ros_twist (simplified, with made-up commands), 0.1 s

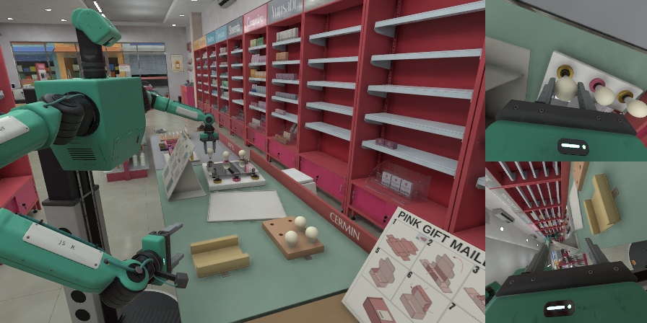R 412 -349 183, 22 96 -16, 0 -16 -99, 74. L 285 751 119, 0 0 -100, 86 51 0, 44. Base. Camera 646 -1005 618, -8 95 -30, 100 8 -2

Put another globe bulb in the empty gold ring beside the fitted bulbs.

right_twist: {linear: {x: 0.000, y: 0.000, z: 0.000}, angular: {x: 0.00, y: 0.00, z: 0.00}}
right_gripper: {position: 0.074}
left_twist: {linear: {x: 0.000, y: -0.001, z: -0.039}, angular: {x: 0.00, y: 0.00, z: 0.00}}
left_gripper: {position: 0.039}
cmd_vel: {linear: {x: 0.000, y: 0.000}, angular: {z: 0.00}}
